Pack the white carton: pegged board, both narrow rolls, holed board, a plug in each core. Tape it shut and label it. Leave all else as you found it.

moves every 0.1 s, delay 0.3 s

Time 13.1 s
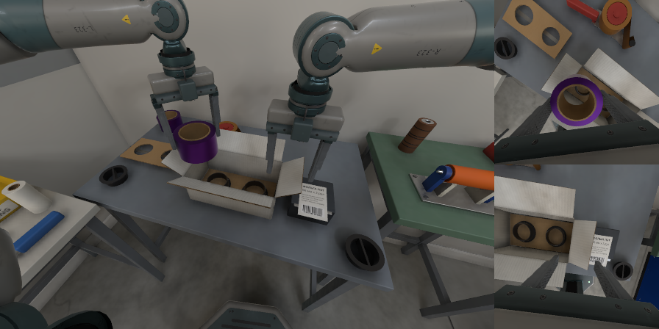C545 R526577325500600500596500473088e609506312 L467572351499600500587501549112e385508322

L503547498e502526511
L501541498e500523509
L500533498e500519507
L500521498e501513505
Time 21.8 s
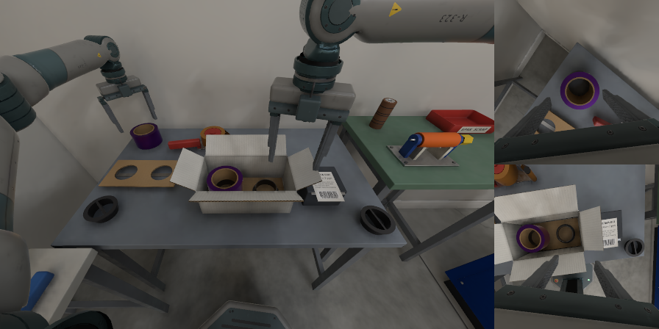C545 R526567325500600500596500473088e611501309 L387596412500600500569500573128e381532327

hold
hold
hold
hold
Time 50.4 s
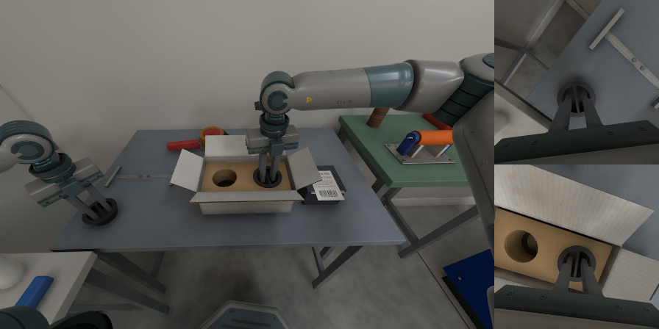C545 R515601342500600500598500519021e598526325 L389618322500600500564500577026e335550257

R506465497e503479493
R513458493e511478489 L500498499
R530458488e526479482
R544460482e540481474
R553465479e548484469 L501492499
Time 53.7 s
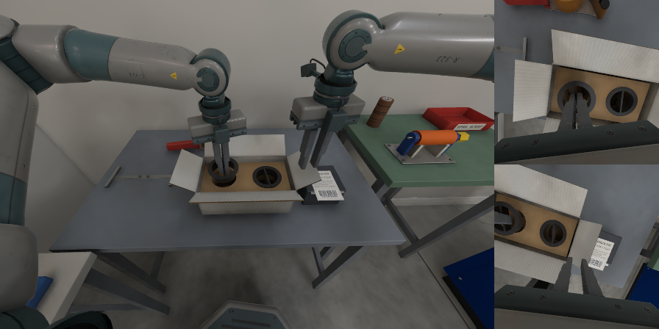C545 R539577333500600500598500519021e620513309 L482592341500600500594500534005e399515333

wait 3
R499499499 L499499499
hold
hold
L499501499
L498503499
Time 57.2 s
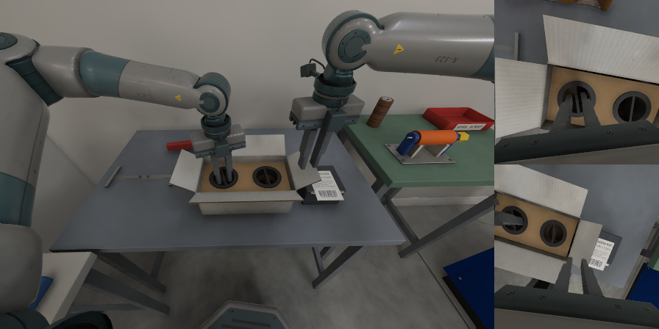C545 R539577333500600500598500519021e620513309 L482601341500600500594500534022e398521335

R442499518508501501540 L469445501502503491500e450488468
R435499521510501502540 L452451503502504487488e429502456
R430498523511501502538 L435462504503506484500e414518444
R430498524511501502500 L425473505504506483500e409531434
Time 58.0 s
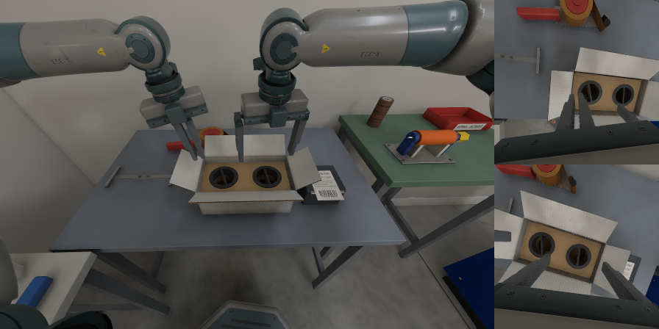C545 R507577344498599514598499518128e590508322 L460577343520598503594480527010e364521310

R483499506 L416497504505504487500
R492499502501500501500 L417496504505504488500
L421495504504504489500
L428494504503503492500
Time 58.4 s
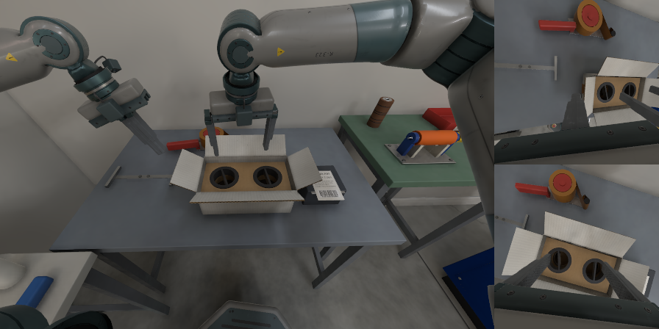C545 R495577348497598520599499517128e581507324 L438576345535594505591465522000e349532292

L442494503502502495500
L458493502
L475495501
hold
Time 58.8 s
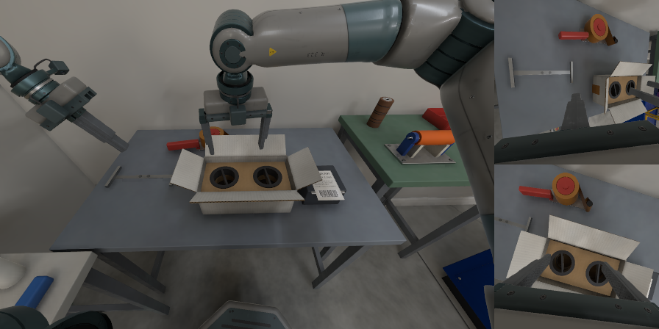C545 R492577349497598520599500517128e579508325 L412574347547588508586452516000e339541272

hold
hold
hold
hold
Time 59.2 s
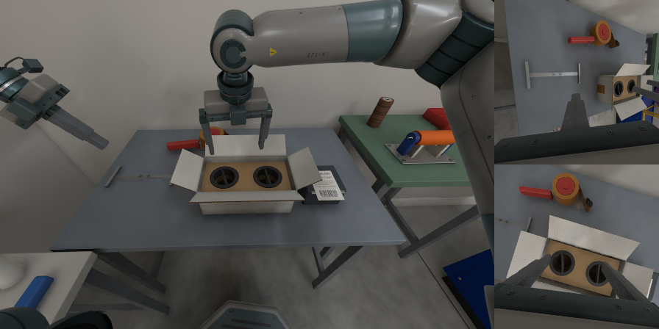C545 R492577349497598521599500517128e579508325 L401573348549587508585450515000e338543268

hold
hold
R502499499 L502498499
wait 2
B499496497
B495484488
L503498498 B489469476
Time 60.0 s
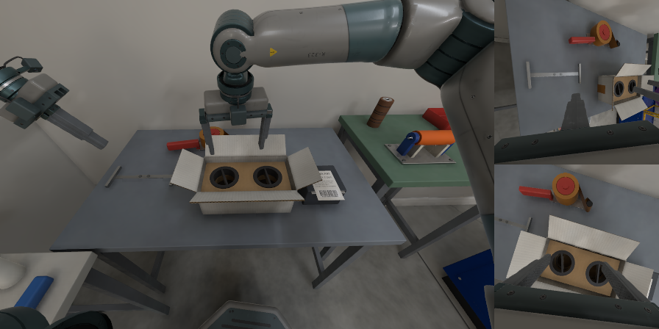C545 R493577349497598521599500517128e579508325 L401573348549587508586450515000e338543268

B485457467
B483453464
B485456466
B488466473
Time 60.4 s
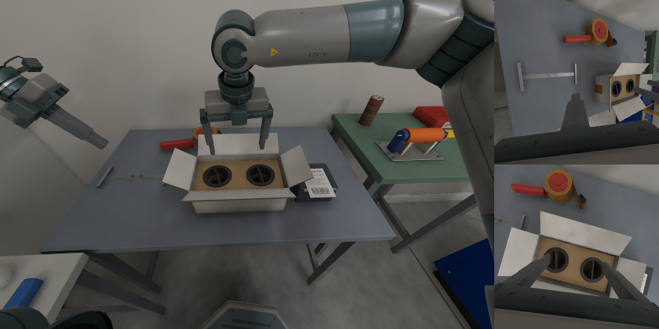C545 R494577349498598520599499517128e582507324 L402574347550586508585450515000e340543267

R494500500 L494502500500500499500 B494482485
hold
hold
L498501500
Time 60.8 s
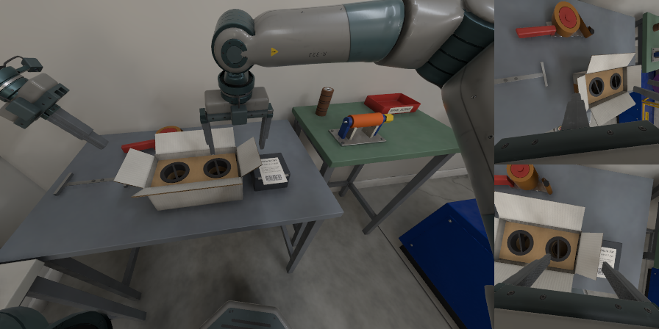C545 R492577349496598521599500517128e577508325 L401572348548587508586451515000e336543268

hold
hold
hold
hold
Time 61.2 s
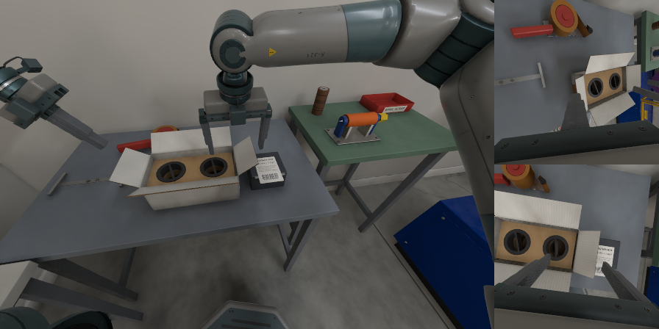C545 R492577349497598520599499517128e580508324 L401573348549587508585450515000e339543268

hold
hold
hold
hold
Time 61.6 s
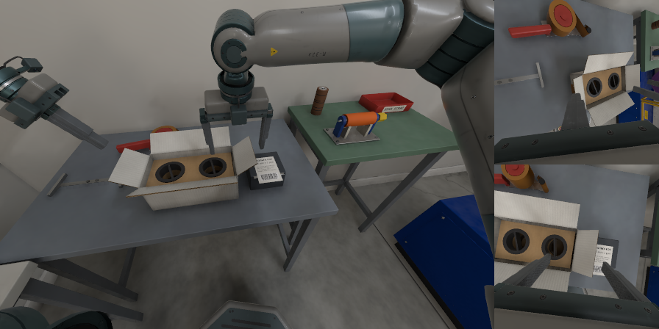C545 R492577349497598521599500517128e579508325 L401573348549587508586450515000e338543268

L501509499
R501501499 L501521498
R500509499 L500533498
R500519499 L501538498
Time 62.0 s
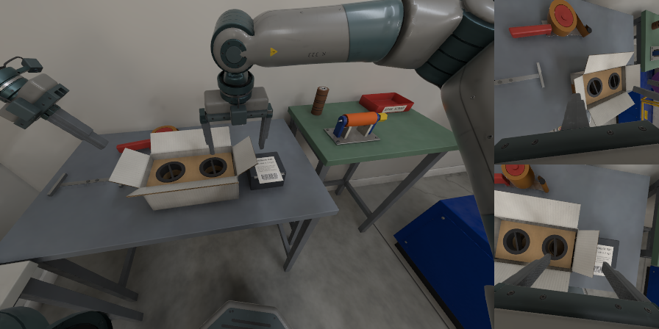C545 R493577349497598521599500517128e579508325 L401573348549587508585450515000e338543268

R499526498 L503538498
R498526498 L507533499
R492515497 L516520501
R485501496 L524506503
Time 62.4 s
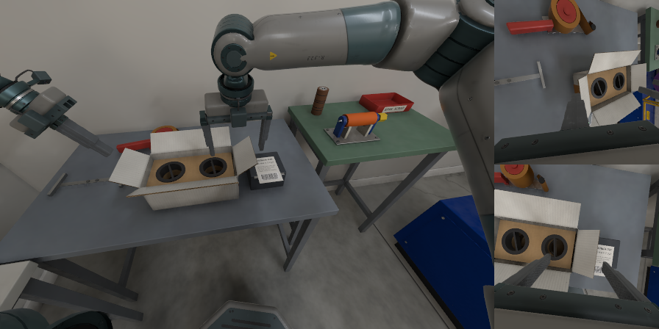C545 R492579349497598521599500517128e579509325 L401581347549587508585450515000e337545266

R478490494 L530491504
R474483494 L534482504
R466483493500500501500 L535480504
R461486492 L535484505
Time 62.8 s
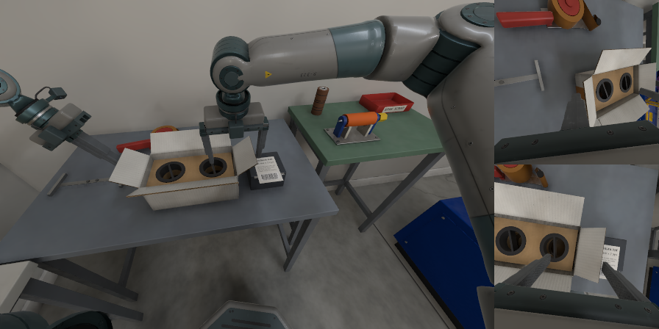C545 R490585349497598521599499517128e575511327 L406589348549587508585450515000e338546268

R459492492 L535493505
R461498492 L536500505e508493522
R465504493 L534508504e508493520
R468509493 L532514504e507496518
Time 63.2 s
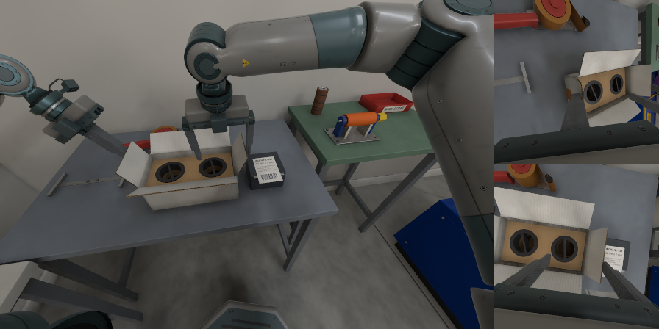C545 R481580347498598521599498517128e567509327 L415584350549587508586450515000e339544273

R472516494 L532514504
R475520494e475510502 L533512504
R479523495 L529512504
R481523495 L522514502
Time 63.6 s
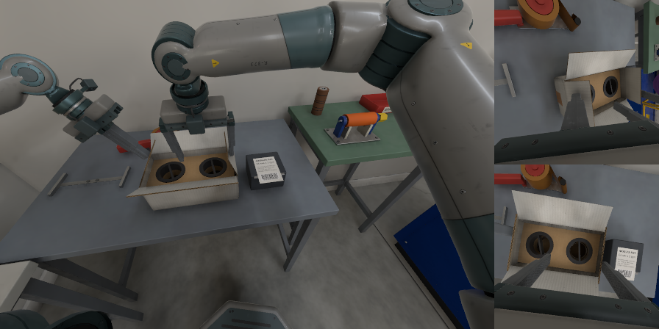C545 R469581345497598521599499517128e554510327 L426587352549587508586451515000e342542281

R482518496 L514512501
R482514496
R486511496
R491511497
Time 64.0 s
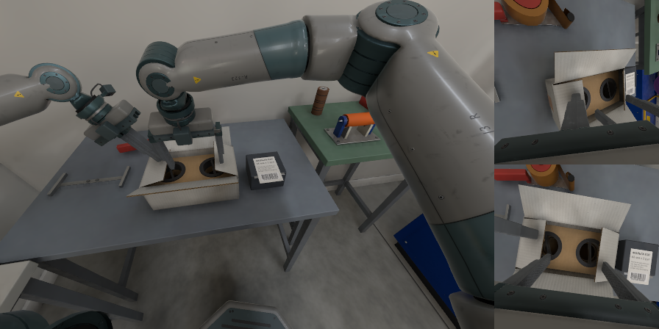C545 R463587344497598521599499517128e549512328 L434590353548587508586451515000e344541285

R496508498
hold
hold
hold
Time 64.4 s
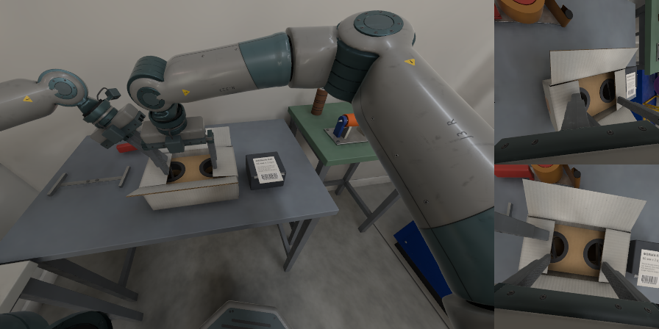C545 R458591343497598521599499517128e544515328 L435592353549587508586450515000e345542286

hold
L500488499
L500475501
L496457510
L492445520
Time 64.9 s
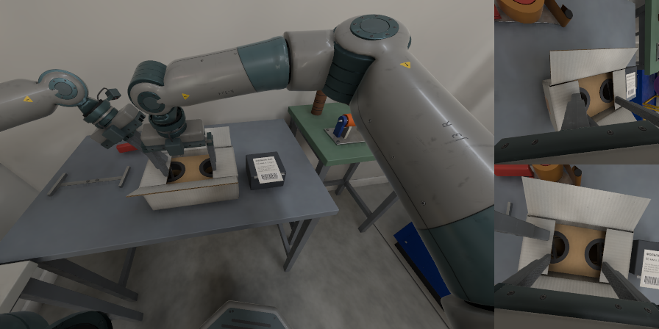C545 R457593343497598521599499517128e544515328 L435592353549587508585450515000e344542286

L487439533
L483440543e518476527
L480451550
L479467551
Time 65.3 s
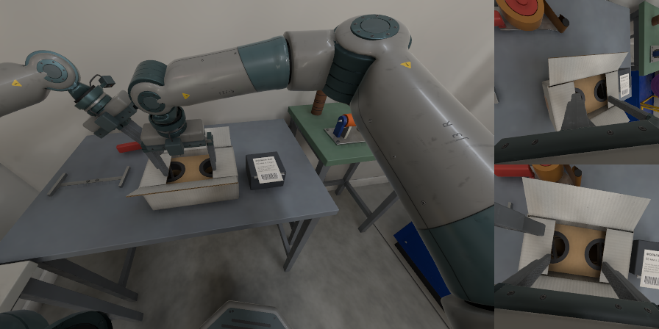C545 R457592343497598521599500517128e544515328 L434582356549587508585450515000e346539288

L481491547
L483513540
L487535531
L490549522
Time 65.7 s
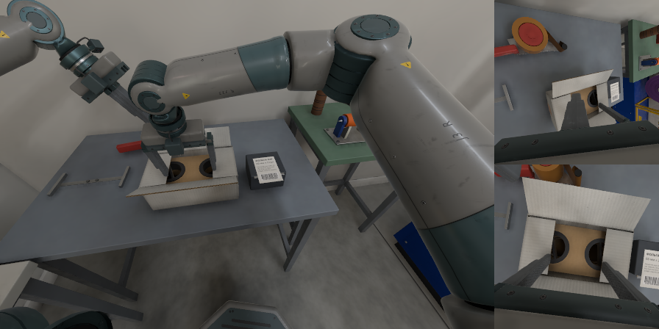C545 R457592343497598521599500517128e544515328 L428566370549587508585450515000e351532296

L494551512e499516502
L497543504e497515499
L501524493e494509493
L503505483e492504489
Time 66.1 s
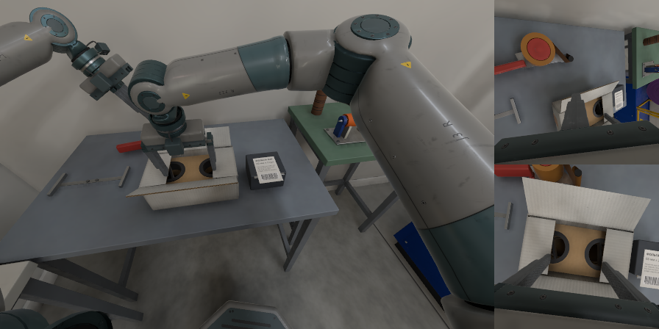C545 R457592343497598520599500517128e544515328 L423575382549587508585450515000e354536302

L505490475
L506481470
L507482462
L508485457
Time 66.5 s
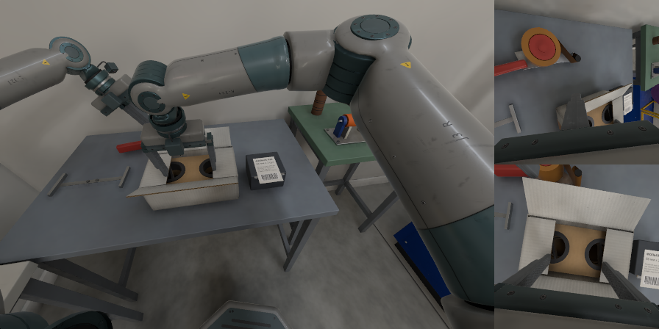C545 R457593343497598520599500517128e544515328 L423583380549587509585450515000e352538298

L509492455
L508499456
L508508459
L507514463
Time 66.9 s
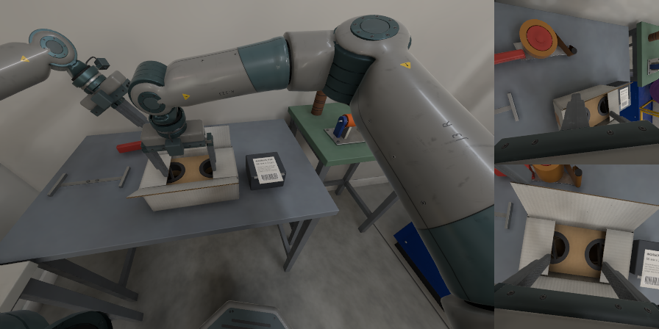C545 R457593343497598520599500517128e544516328 L424578372549587509585450515000e349538294

L506520468
L505525473
L504529479
L503530485
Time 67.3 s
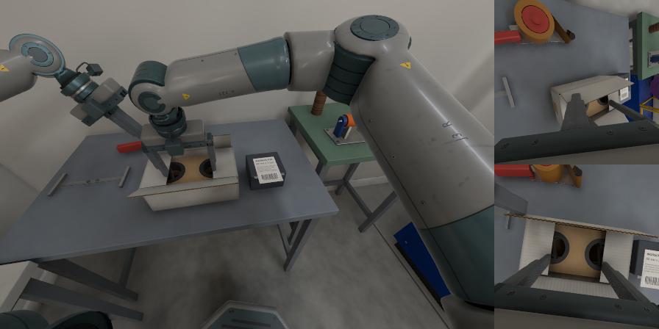C545 R457593343497598520599500517128e544516328 L427580358549587509585450515000e344540284

L502527491
L501521495
L501514497
hold
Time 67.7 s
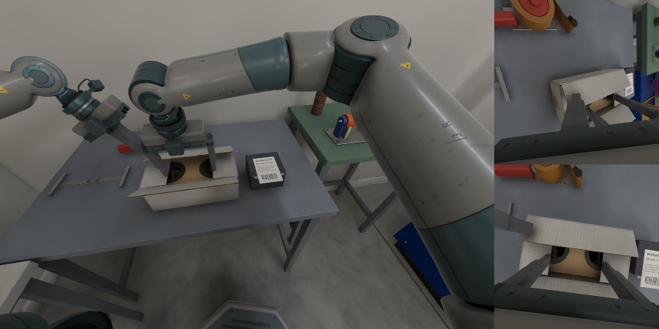C545 R457593343497598521599500517128e544516328 L428587353549586509585450515000e342543281

hold
hold
R501488497
R501478493500498500481
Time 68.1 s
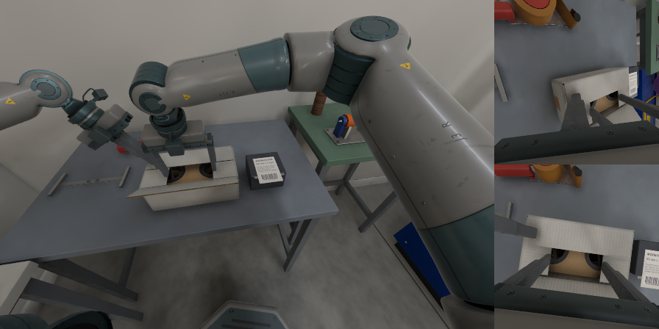C545 R457593343497598521599500517128e544516328 L428592352550586509585450514000e342544280

R500469480499493500500
R500467464499487500460
R501466446498482499500
R502465434498479499483
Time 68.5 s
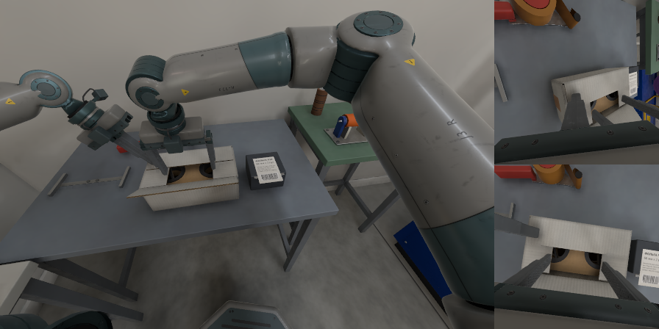C545 R457588341496598520598500519109e545513327 L428592352550586509585450514000e342544280

R503468430498478499500
R504474433498480499500
R502489443499483500500e496489494
R500505455499486500500 Le501496501
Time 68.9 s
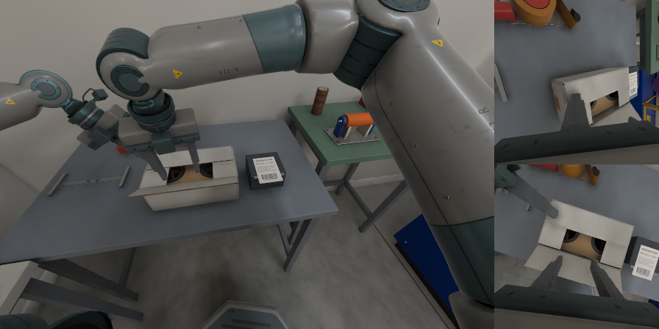C545 R457578324493598518592500539069e546506325 L428592352550586509585449514000e342544280

R497523470499490500500
R495534482499493499500
R495534495499495500500
R495525504499497500500
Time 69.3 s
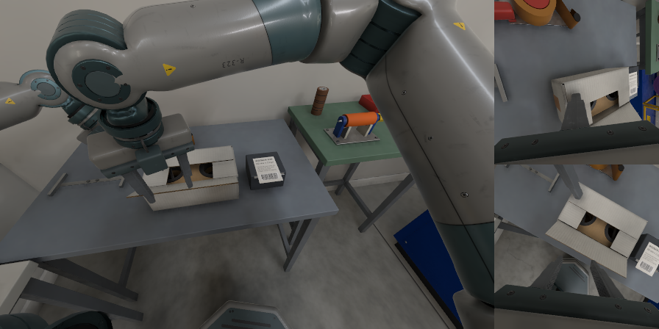C545 R458576309490598516585500552069e545503324 L428591352550586509585449514000e342544280

R495508514
R495492523
R494482532504500503500
R494480539508500506500
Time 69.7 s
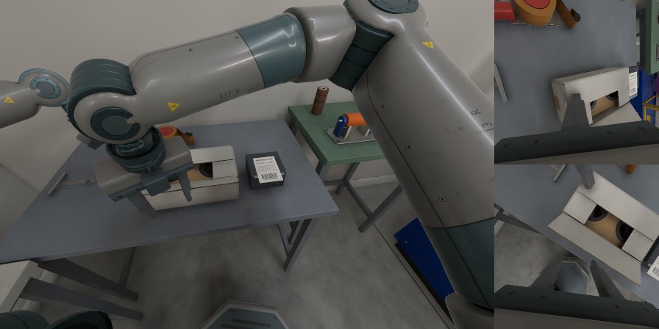C545 R456585308490598514582500557069e542509326 L428591352550586509585450514000e342542280

R494486540513500509500
R495490537516500511500
R496495532519499513500
R496498530520499514500e518496501
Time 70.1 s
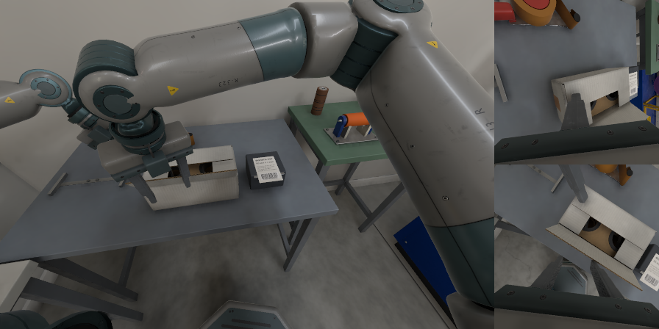C545 R454580318486597520583500556069e545508326 L428591352550586509585450514000e342542280

R496500533522500515500
R495500537524500516500
R494501539524500516500
R495501537522500515500
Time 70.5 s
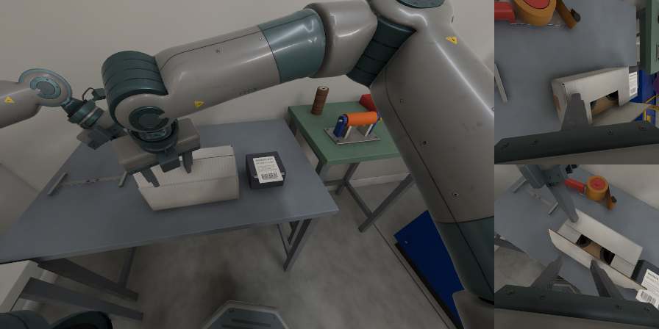C545 R452580327475590536582500557069e549507326 L428591352550586509585450514000e342543280

R496507531521500514500
R496513524521500514500
R496517520519500513500
R496516518516499511500
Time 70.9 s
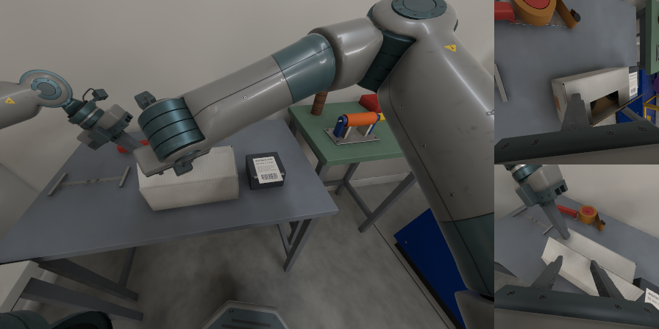C545 R450581339460571558583500556068e554512328 L428592352550586509585450514000e342543280

R495513519
R495510521
R496510518
R497510511501500501500
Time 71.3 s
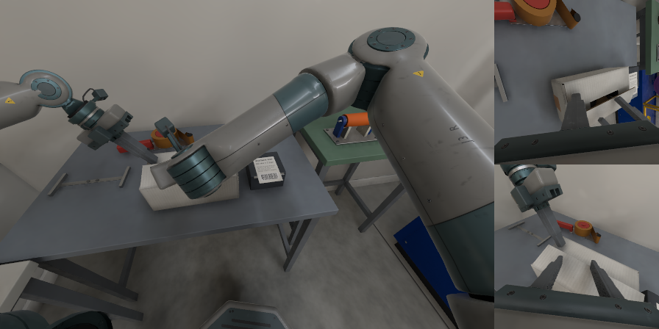C545 R449586345453555569582500557069e554521331 L428592352550586509585450514000e342543280

R499511506
R500512502
R501509500
hold
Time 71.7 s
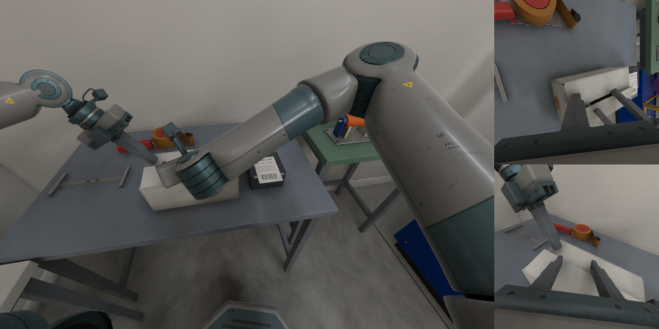C545 R448589350451553570582501557069e555525332 L428592352550586509585450514000e342543280

hold
hold
L501493498
L500482499499499500510
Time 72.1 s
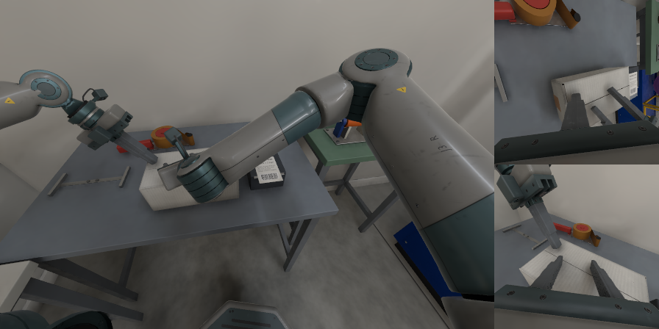C545 R448590350451552570582501557069e555526333 L428592352550586509585450514000e342543280

L498472504496492496507
L495467511493484491513
L490473520488474484500
L485482528484468479523
L479494535481463475500
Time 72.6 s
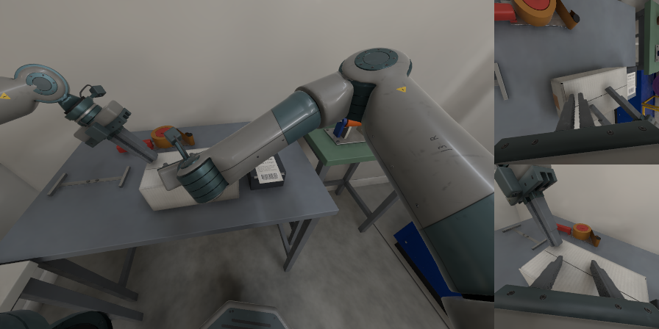C545 R448590350451552570582500557069e555526332 L427587353551586509584449519004e342542280

L476504540478462473510
L472512543475463471500
L470517546473464470511
L468522549471466469500
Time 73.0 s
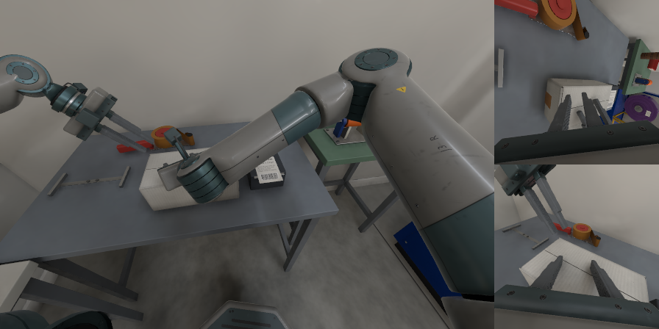C545 R448590350451552570582500557069e555526332 L423582361565575515559439553037e340544276

R501503499 L466525551470468468507
L463528554469471468500
L460530556468474468500
L461528556470478470500
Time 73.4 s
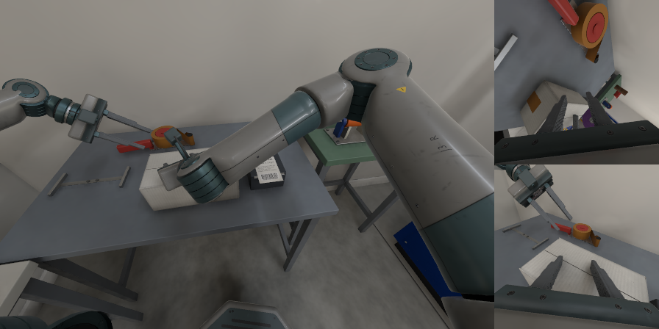C545 R448590350451552570582500557069e555526332 L415586374578559522518446582048e340547277

L463525553474483473500e531526554
L470519543482488480500e531522551
L478513532489493488500e528518540
L488506518
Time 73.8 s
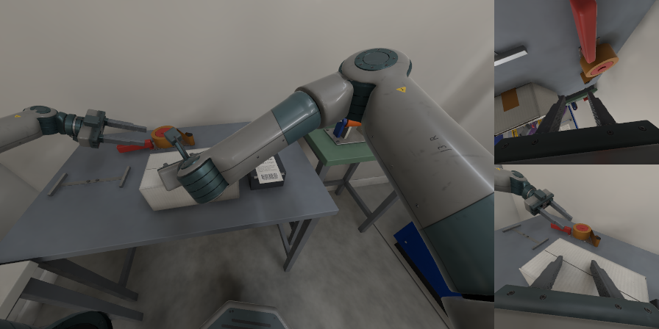C545 R448590350451552570582500557069e555526332 L403595391588539528479479595055e345553288

L495502508
hold
hold
hold
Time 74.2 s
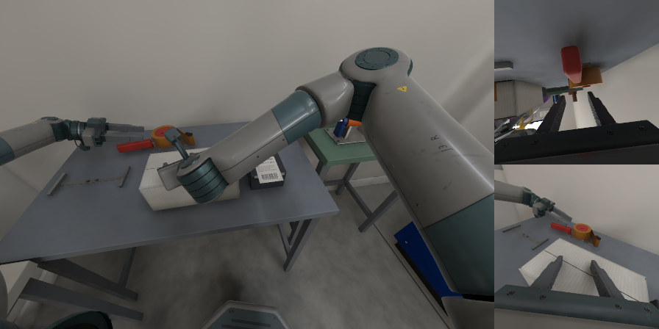C545 R448590350451552570582500557069e555526332 L394600403591528532467500594055e353558301

hold
L502509501
L503520502
L504531502
L503535501
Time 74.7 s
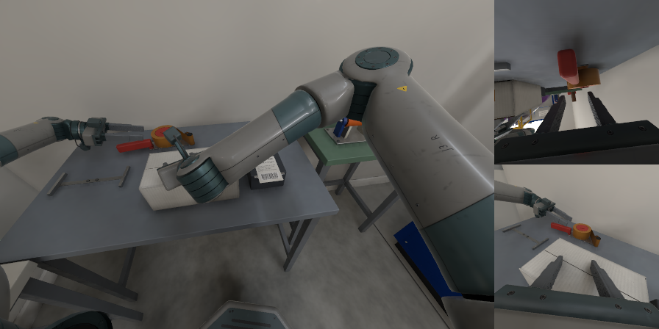C545 R448590350451552570582500557069e555526332 L394600403591528532466500594055e354559302

L502532500
L501526499
L501517498
hold
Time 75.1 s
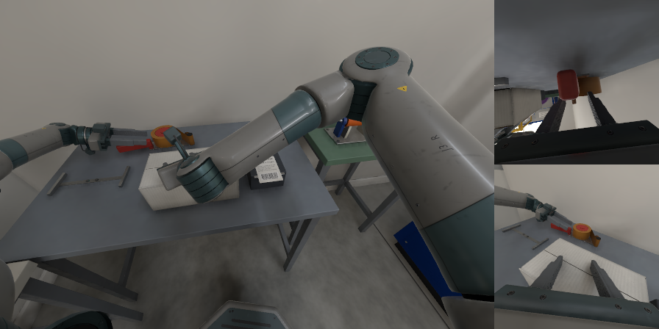C545 R448590350451552570582500557069e555526332 L394608404591528532467500594055e356563304

hold
hold
L501499499500500500460
L501499499500500500460
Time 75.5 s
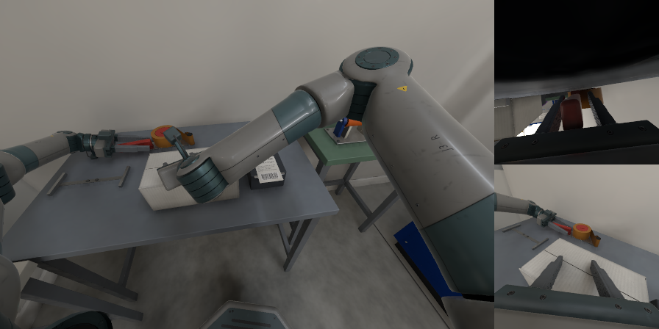C545 R448590350451552570582500557069e555526332 L394615404591528532467500594055e359567306

L501499499500500500460
L500498499500500500479
hold
hold
